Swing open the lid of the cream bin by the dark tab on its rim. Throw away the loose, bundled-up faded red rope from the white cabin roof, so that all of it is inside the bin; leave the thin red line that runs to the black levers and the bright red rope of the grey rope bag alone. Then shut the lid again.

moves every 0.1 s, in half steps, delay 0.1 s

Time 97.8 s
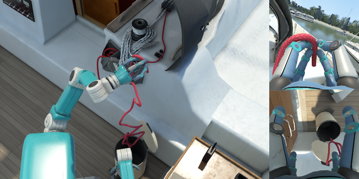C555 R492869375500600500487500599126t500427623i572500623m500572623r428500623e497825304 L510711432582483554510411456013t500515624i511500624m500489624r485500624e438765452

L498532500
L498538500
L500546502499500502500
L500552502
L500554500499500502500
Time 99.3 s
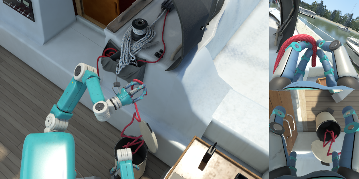C555 R492869375500600500487500599126t500427623i572500623m500572623r428500623e497825304 L512756434583489555516410459013t500515624i511500624m500489624r485500624e440776469

L496574499497500505500e498504507
L496578499498500507500e501504504
L494580499496500507500e500502500
L494586499494500510500e504502499
L493588498494500510500e507500494
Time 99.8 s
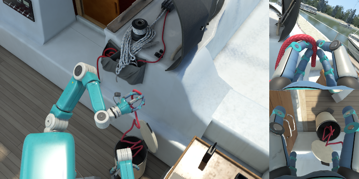C555 R492869375500600500487500599126t500427623i572500623m500572623r428500623e497825304 L511778434583495555520410462013t500515624i511500624m500489624r485500624e440778471

L493590498493500512500e511502493
L493592498493500512500e512500489
L493594498491500513500e512496483
L491594496491500514500e518500481
L491594496493500514500e522504480
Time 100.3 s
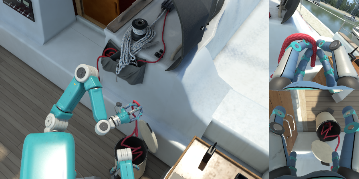C555 R492869375500600500487500599126t500427623i572500623m500572623r428500623e497825304 L510802433583506555528410468013t500515624i511500624m500489624r485500624e442778469

L491596498493500514500e525504476
L491594496491500514500e526502471
L491592496491500513500e533512474
L491594498491500513500e542532480
L493596498491500514500e547542489
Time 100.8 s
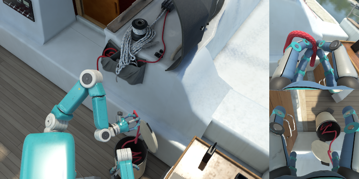C555 R492869375500600500487500599126t500427623i572500623m500572623r428500623e497825304 L507832432581523554541412476013t500515624i511500624m500489624r485500624e450779462

L491594498493500514500e545546489
L491594496493500514500e544550487
L493596496491500514500e542554488
L491594498491500513500e539558491
L491594498491500513500e535560494
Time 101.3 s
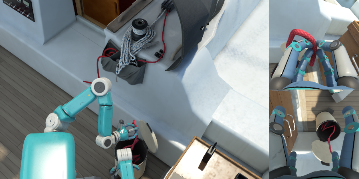C555 R492869375500600500487500599126t500427623i572500623m500572623r428500623e497825304 L506857432577536552551416483013t500515624i511500624m500489624r485500624e462792459

L491596498491500514500e532562496
L489594498491502514500e527564500
L490594500491502514500e522566499
Re500500500 L490594500491500514500e520562497
L488594501491500514500e514570509
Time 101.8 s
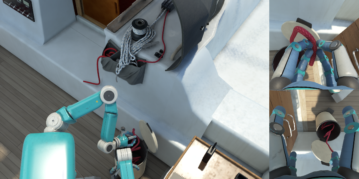C555 R492869375500600500487500599126t500427623i572500623m500572623r428500623e497825304 L503887431571552547563423491013t500515624i511500624m500489624r485500624e470809458

L488592501489500515500e509572510
L488596501489500515500e506570509
L490594500489500515500e504566501
L488594501491500514500e503560503
L490594502491500514500e500562500
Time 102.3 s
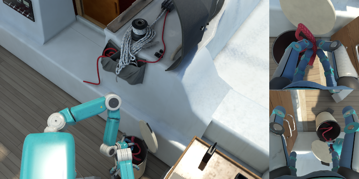C555 R492869375500600500487500599126t500427623i572500623m500572623r428500623e497825304 L500912431563565542572431497013t500515624i511500624m500489624r485500624e473828460

L490596502490500517500e498560500
L493592506489500515500e494556501
L496592509491502514500e492556502
L499592513491502514500e490556502
L502592516491500513500e488556501
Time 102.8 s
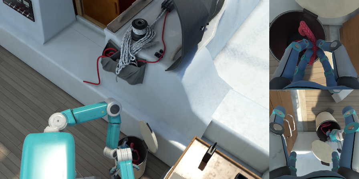C555 R492869375500600500487500599126t500427623i572500623m500572623r428500623e497825304 L498941433552578535582443504013t500515624i511500624m500489624r485500624e472844460

L507590519491500513500e487554497
L509590522491500513500e486554495
L509582522491500513500e486552493
L509572520493500512500e486548491
L509558519494500508500e487540491
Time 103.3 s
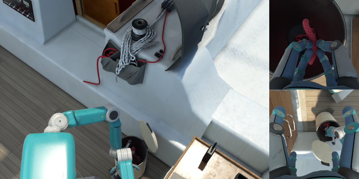C555 R492869375500600500487500599126t500427623i572500623m500572623r428500623e497825304 L500967438541587528589455508013t500515624i511500624m500489624r485500624e468859459

L505548513495500505500e491534488
L504530509497500505500
L503516505
L500506502
hold
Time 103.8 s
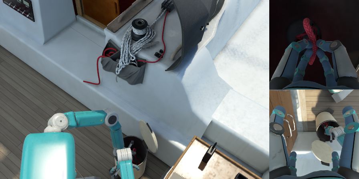C555 R492869375500600500487500599126t500427623i572500623m500572623r428500623e497825304 L502979441536590524591460510013t500515624i511500624m500489624r485500624e466867457

L500496500
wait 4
L500496500
hold
hold
Lt500469477i462500464m500538464r541500464
Lt500483489i478500483m500522483r525500482
Lt500501498i502500497m500498497r502500496
Lt500508499i511500499m500489499r493500498
Lt500509500i513500500m500487500r492500499
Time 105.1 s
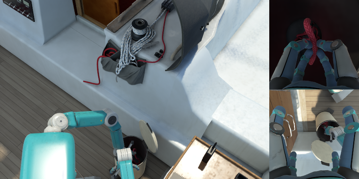C555 R492869375500600500487500599126t500427623i572500623m500572623r428500623e497825304 L502980442536590524591460510014t500516623i512500622m500488622r484500623e466867457

Lt500509500i514500501m500486501r491500500
Lt500503500i507500501m500492501r495500501
L500498500i501500501m500498501r499500501
L500494500t500508500i508500500m500492500r491500500
L498486500t500513500i512500500m500488500r488500500
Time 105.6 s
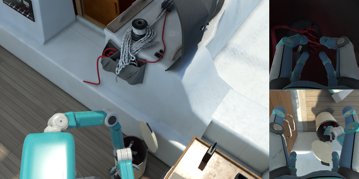C555 R492869375500600500487500599126t500427623i572500623m500572623r428500623e497825304 L502980442536590524591460510036t500524623i525500623m500475623r476500623e466867456

L500476500t500511500m500489500
L500464500
L500450500
L500438502e511448520
L498428500498502500500r499500500e511436522
